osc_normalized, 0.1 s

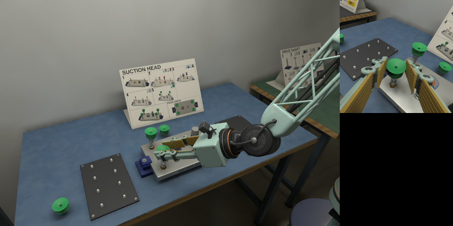R 900 -419 144, 48 -72 -51, -83 -56 0, 47. Base. Camera 1161 93 707, -39 -72 -57, -88 47 1

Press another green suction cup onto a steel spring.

[0.001, -0.001, -0.014, 0.000, 0.000, 0.000, 0.62, 0.000, 0.000, 0.000]
